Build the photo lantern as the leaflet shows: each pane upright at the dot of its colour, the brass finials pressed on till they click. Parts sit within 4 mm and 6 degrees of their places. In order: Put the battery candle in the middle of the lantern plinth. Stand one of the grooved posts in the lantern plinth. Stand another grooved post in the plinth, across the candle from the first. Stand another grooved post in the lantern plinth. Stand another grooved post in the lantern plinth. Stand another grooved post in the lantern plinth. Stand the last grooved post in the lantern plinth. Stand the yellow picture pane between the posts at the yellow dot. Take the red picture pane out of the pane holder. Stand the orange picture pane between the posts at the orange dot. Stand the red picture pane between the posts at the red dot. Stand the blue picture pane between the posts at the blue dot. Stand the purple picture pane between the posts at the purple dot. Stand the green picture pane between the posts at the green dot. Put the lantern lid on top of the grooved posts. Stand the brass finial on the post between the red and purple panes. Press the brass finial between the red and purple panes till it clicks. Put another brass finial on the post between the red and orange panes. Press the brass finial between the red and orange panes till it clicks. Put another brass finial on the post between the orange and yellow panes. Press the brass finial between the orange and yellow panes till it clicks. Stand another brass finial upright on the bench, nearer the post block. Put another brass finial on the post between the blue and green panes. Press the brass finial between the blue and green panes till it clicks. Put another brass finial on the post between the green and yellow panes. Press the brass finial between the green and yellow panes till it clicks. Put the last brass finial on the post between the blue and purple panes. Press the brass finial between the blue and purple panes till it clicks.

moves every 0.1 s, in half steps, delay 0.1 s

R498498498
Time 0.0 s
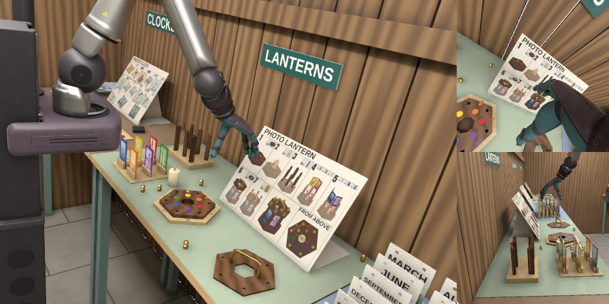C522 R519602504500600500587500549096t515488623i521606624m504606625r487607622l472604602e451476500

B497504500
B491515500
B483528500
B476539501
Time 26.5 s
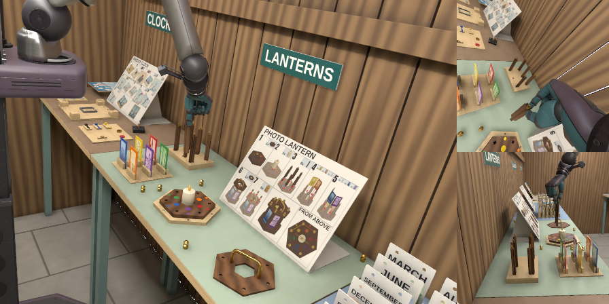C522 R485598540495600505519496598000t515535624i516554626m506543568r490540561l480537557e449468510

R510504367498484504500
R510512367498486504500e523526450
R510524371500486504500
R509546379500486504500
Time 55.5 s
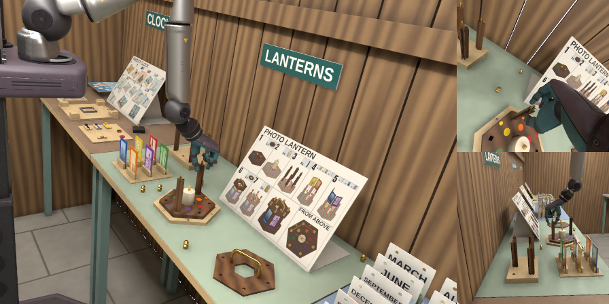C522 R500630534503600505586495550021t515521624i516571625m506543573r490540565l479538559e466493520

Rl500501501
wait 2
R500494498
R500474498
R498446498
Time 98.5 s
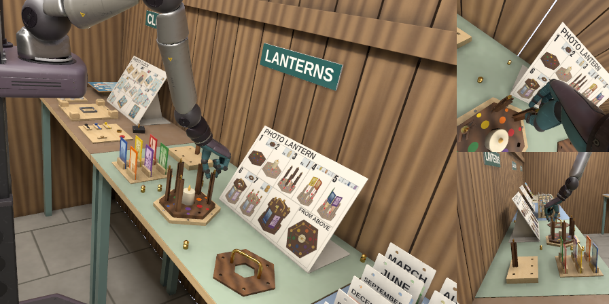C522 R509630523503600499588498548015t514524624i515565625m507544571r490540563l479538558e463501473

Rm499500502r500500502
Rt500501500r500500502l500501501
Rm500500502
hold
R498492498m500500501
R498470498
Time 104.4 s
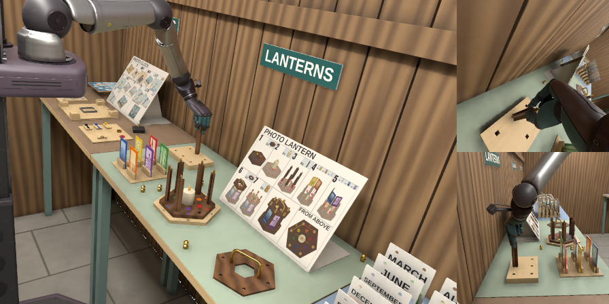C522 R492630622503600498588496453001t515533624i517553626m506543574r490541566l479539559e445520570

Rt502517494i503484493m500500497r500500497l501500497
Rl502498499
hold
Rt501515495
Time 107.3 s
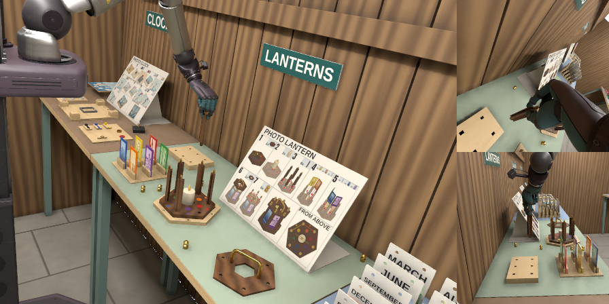C522 R496602582503600497584496446000t515535624i521553626m506544570r490540563l481536559e449483547

R512466364498508500500
R512466364498508500500
R512466364498508500500e482446437
R512464364498508500500
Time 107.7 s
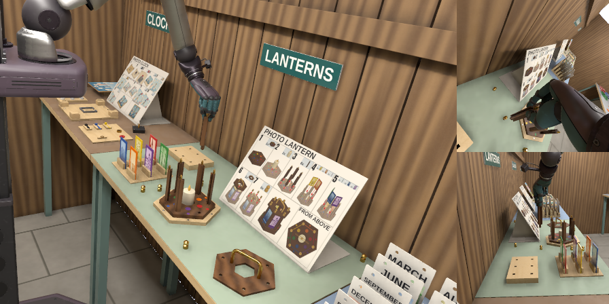C522 R498596559503600496581495442000t515535624i521553626m506544570r490540563l481536559e448473535

R510464365498508500500
R510466365498508500500
R512468366498508500500
R512470364498508500500
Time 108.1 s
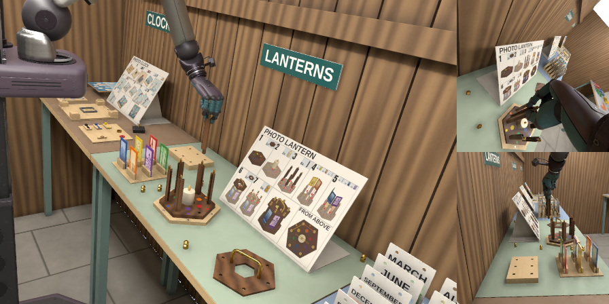C522 R500591539503600495579495438000t515535624i521553626m506544570r490540563l481536559e443465524

R512478364498508500500
R510492365498508500500
R508524375498508500500
R508554391498508500500
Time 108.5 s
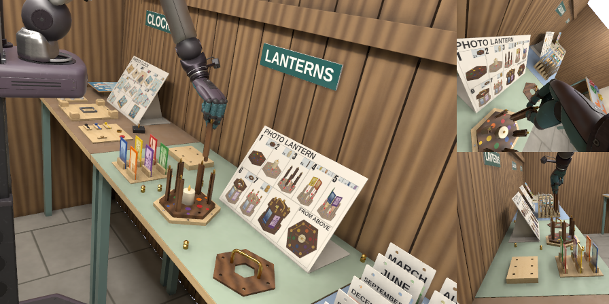C522 R502591513502600493575494434000t515535624i521553626m506544570r490540563l481536559e442462515

R505590425498508500500
R504614455498508500500
R500626480498508500500
R497626494498508500500
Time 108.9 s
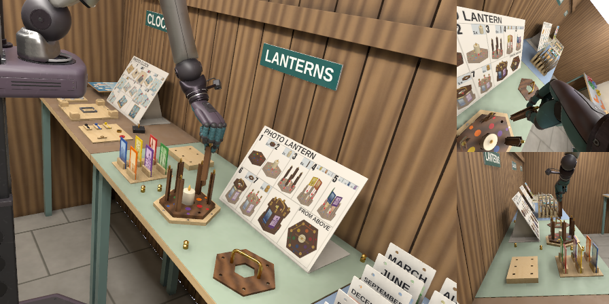C522 R503608506501600492573494431000t515535624i521553626m506544570r490540563l481536559e454474516

R496606498
R496580500
R498546498
hold
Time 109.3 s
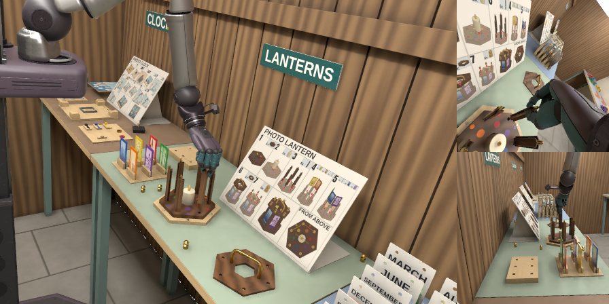C522 R503623506501600492571494430000t515535624i521553626m506544570r490540563l481536559e463487518

hold
hold
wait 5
R496500502
hold
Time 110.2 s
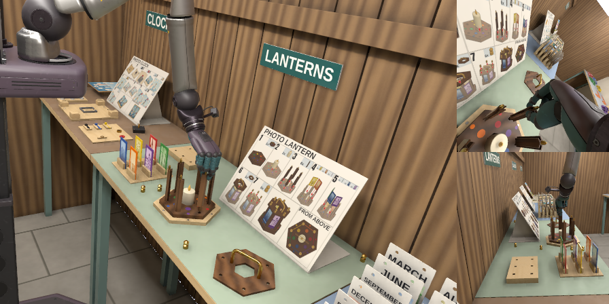C522 R503624505501600492571493430000t515535624i521553626m506544570r490540563l481536559e463488519

hold
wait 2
R498500498
R500502500
R500504500
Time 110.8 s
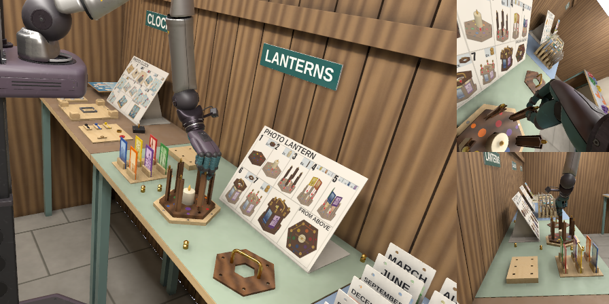C522 R503624506501600492571494430000t515535624i521553626m506544570r490540563l481536559e464488519

R500506500
R498506500
R498506498
R498508498
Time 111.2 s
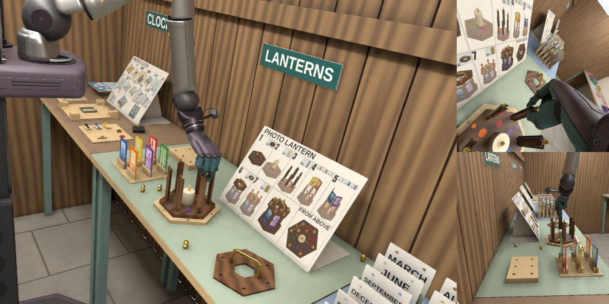C522 R503625506501600492571494430000t515535624i521553626m506544570r490540563l481536559e464490519

R498508498
R498508498
hold
hold
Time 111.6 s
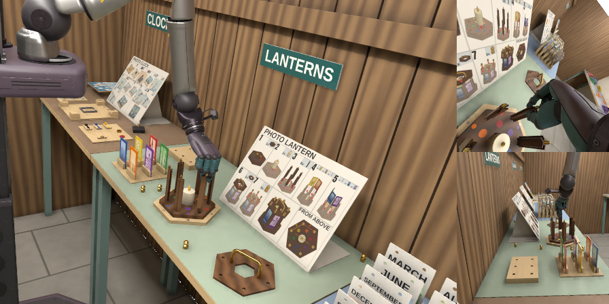C522 R503626506501600492571493430000t514535624i521553625m506544570r490540563l481536559e464490519

hold
R496496500
R496488500e497492490
Re497490492
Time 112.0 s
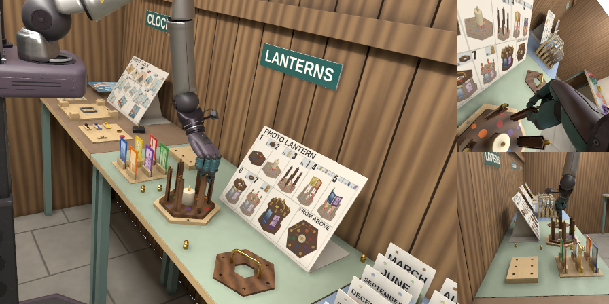C522 R503626506501600492571494430000t514535624i521553625m506544570r490540563l481536559e464490519

R498490498
hold
hold
hold
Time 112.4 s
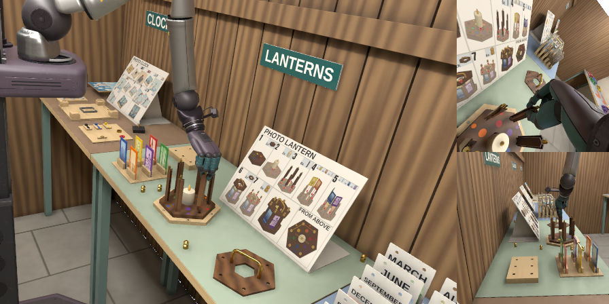C522 R503624506501600492571494430000t514535624i521553625m506544570r490540563l481536559e464489518

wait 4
R498500498500504498500
R498500498499508494500
R496500498497510494500
R496498498497510494500
hold
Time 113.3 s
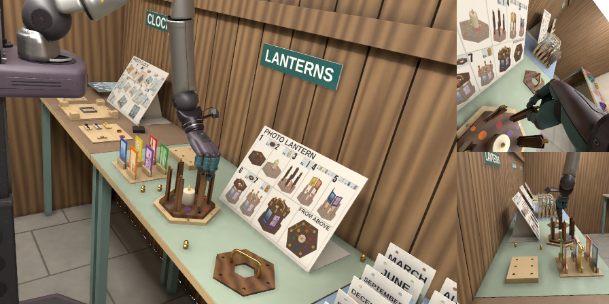C522 R503624506504599491567491426000t514535624i521553625m506544570r490540563l481536559e464490519

hold
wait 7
R498500496
R498502496
R498504496
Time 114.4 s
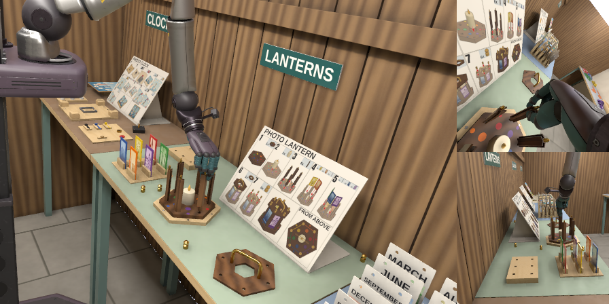C522 R503625506504599490566490426000t514535624i521553625m506544570r490540563l481536559e464490519

R498504498
R498506498
R498508498
R498508498
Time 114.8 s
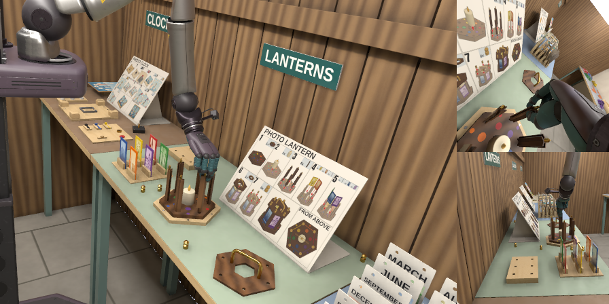C522 R503626505504599490566490426000t514535624i521553625m506544570r490540563l481536559e465491519

R500508500
R500506500
hold
hold
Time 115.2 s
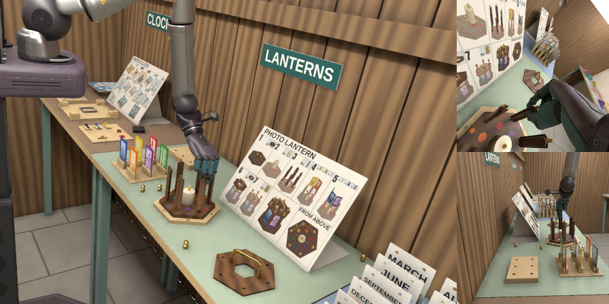C522 R503627505504599490566490426000t514535624i521553625m506544570r490540563l481536559e465492520

hold
R498504498
R498510498
R498512498
R498512498
R498510500
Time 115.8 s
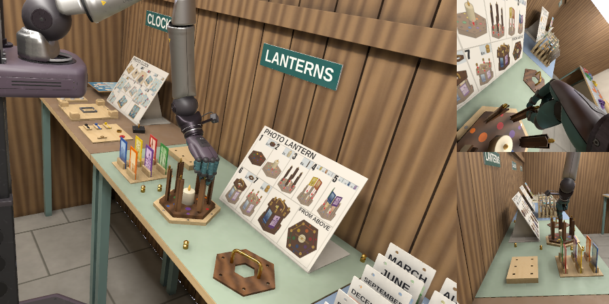C522 R503629505504599490566490426000t514535624i521553625m506544570r490540563l481536559e466494520

R498508500
hold
hold
hold
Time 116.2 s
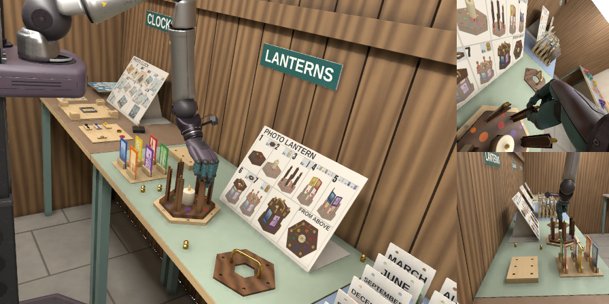C522 R503630505504599490566490426000t513534624i521554626m506544570r490541563l480536559e467495520

Rt502507498i499492497l500499501
R498500498t500499500i500499500l500501500
Rt500498500i500502500l500501500
Rt500496500i500504500
Rt501490500i500514499m500500501r500500501
Rt501488500i497516499m500500503r500500502l500501500
Rt501494501i497511500
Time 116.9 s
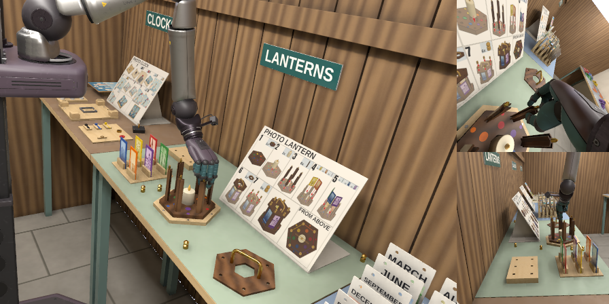C522 R503630505504599490566490426014t514525624i520565625m506543571r490541563l480537559e467495520

Ri497504501m500500503r500500502l500501500
Ri497500500l500501500
Rt501501500r500500502l500501500
R498484500l500501500
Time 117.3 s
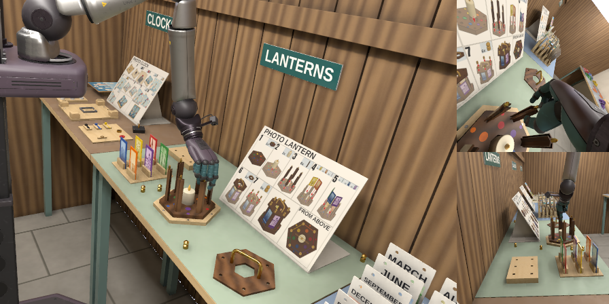C522 R503630505504599490566490426017t515524625i516569625m506543574r490541566l479538559e467495520

R498462500
R498438500l500501501
R498424498
R498432498
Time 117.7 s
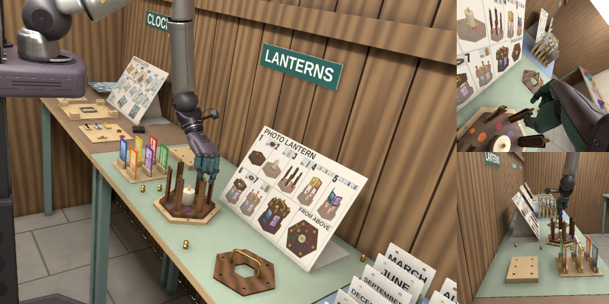C522 R503620506504599490566490426017t515524624i516569625m506543574r490541566l479539560e463487519

R498458498
hold
hold
hold
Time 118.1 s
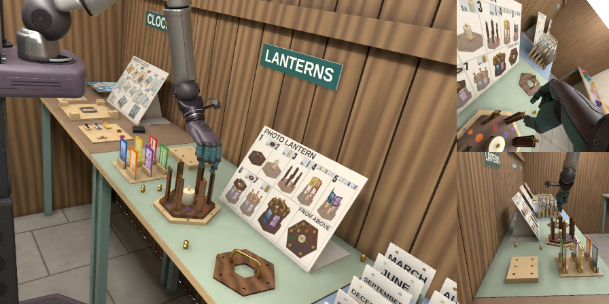C522 R503617506504599490566490426017t515524624i516569625m506543574r490541566l479539560e460483519

R498480498
R498460498
R498440498
R498436498
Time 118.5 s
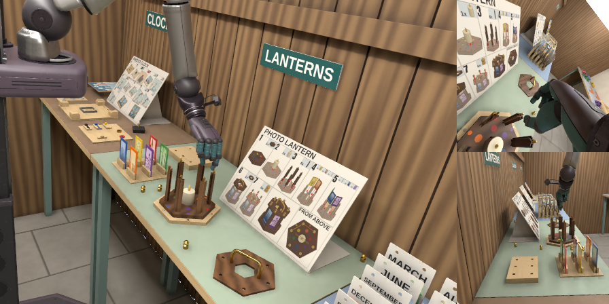C522 R503611505504599490566490426017t515524624i516569625m506543574r490541566l479539560e457478518

hold
R498484500
R498502500
hold
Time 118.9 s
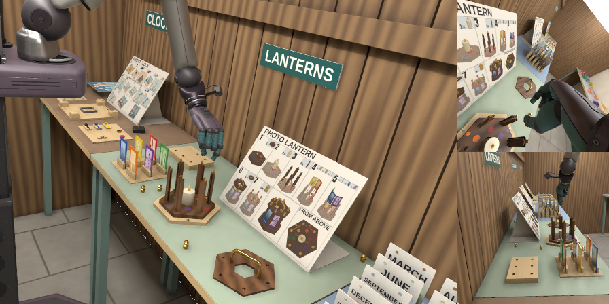C522 R503606506504599490566490426017t515524624i516569625m506543574r490541566l479539560e455474517

hold
hold
B500499500
B499491500
B498478500
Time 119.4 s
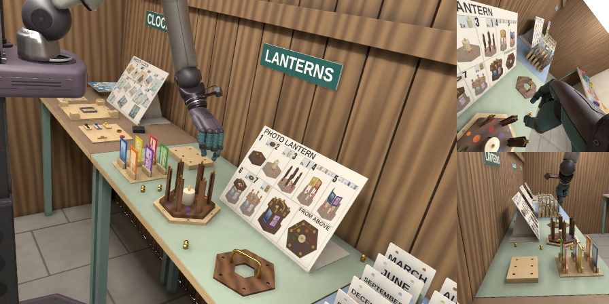C522 R503606504504599490566490426017t515524624i516569625m506543574r490541566l479539560e455474516

B496463500
B495451500
B495445500
B495444500
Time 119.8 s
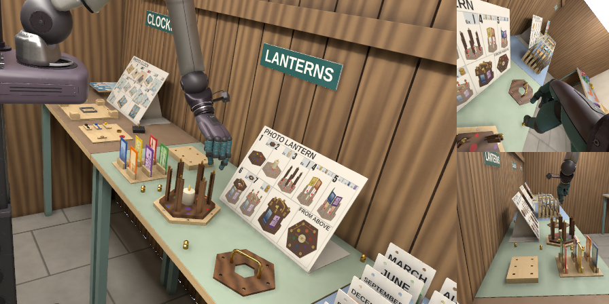C522 R511607486504599490566490426017t515524624i516569625m506543574r490541566l479539560e463474498

B495448500
B495457500
B496470500
B498486500
